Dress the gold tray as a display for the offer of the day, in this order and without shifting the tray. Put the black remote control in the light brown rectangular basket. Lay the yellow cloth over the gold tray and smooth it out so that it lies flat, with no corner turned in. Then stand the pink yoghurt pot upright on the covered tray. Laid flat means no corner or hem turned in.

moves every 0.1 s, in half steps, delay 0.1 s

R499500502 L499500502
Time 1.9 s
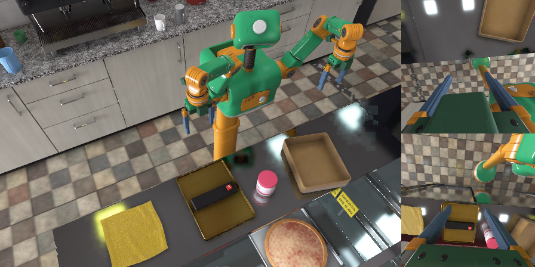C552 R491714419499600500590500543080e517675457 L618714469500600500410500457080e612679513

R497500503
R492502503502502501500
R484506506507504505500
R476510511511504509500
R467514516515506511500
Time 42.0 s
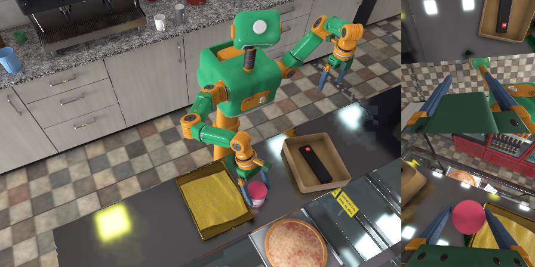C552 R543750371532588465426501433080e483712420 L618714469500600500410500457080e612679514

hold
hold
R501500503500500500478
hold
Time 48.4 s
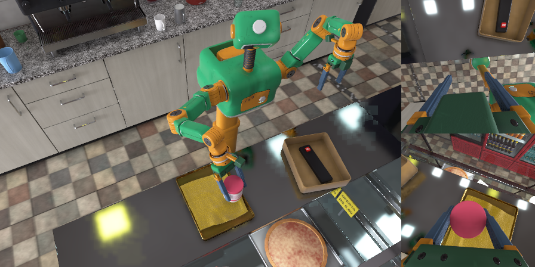C552 R517742370533587465426501433066e469713428 L617714469500600500410500457080e612678514

R430514505
R457520504
R479524504
R491526505502500501500
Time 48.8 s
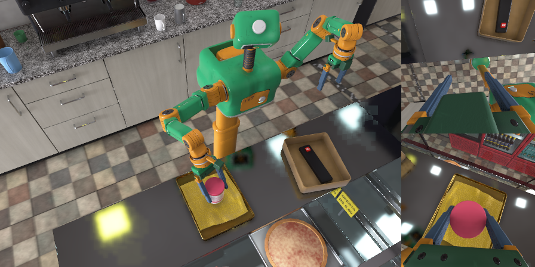C552 R506746370532588465426500433066e463716432 L617714469500600500410500457080e612678514

R498526506
R500516504
R500506504500500500514
hold
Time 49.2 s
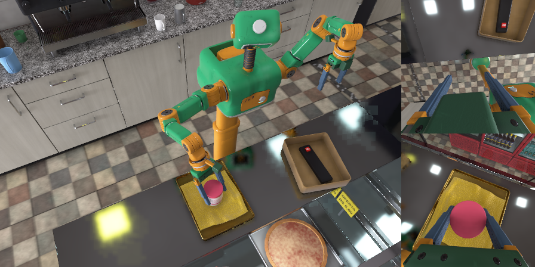C552 R506750370532588465426501433078e462718432 L618714469500600500410500457080e612678514

hold
R499498502
hold
hold
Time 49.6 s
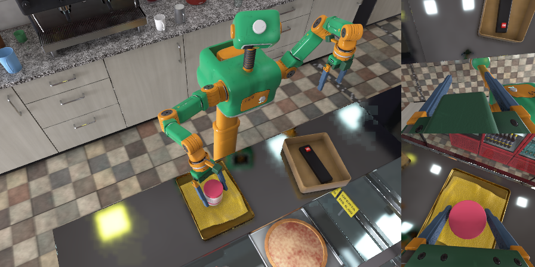C552 R506750370533588466426501433080e462718432 L617714469500600500410500457080e612678513

hold
hold
R493478510
R488452519
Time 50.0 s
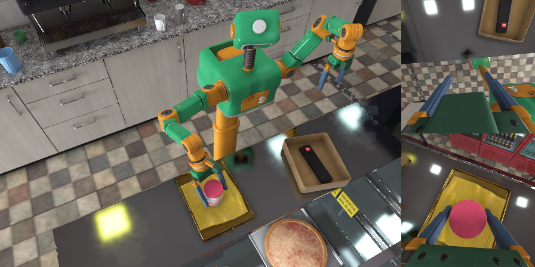C552 R505748371533588465426501433080e462717433 L617714469500600500410500457080e612678514

R481434524
R475424528
R461428529
R449436528
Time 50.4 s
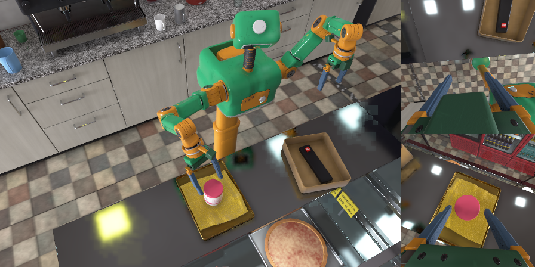C552 R498733376533588465426501433080e463713433 L618714469500600500410500457080e612678514

R434452522
R427466519
R437476515
R456482512e501482509
